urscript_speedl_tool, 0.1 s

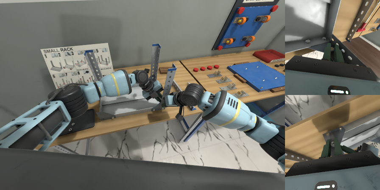R 130 499 358, -34 86 37, -94 -28 -20, 12. L 117 496 394, 64 76 -11, 76 -62 17, 12. Base. Head 5 49. Camera 575, 0 75 66, 100 0 0

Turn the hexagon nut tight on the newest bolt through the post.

speedl(in_tool([-0.010, -0.006, -0.004, 1.53, -0.03, -0.67]), a=5) # right
rq_move(192) # right
speedl(in_tool([0.000, 0.000, 0.000, 0.00, 0.00, 0.00]), a=5) # left
rq_move(255) # left
set_base([0.000, 0.000, 0.00])
set_head([0.00, 0.00])
